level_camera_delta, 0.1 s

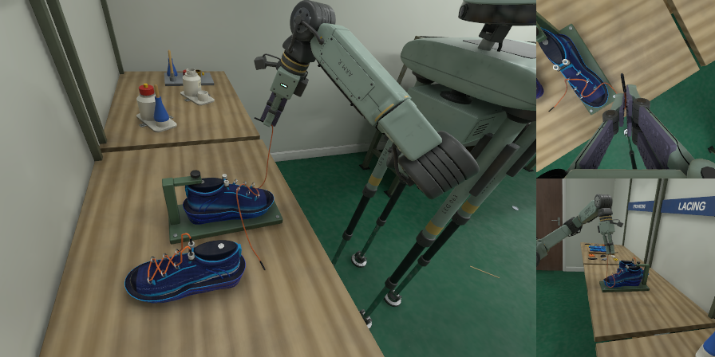R 35 315 628, -26 96 13, 24 -6 97, 2. Base. Camera 577, 6 64 77, 100 -10 0

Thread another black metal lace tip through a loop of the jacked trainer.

R525440470509500517498 B500500500
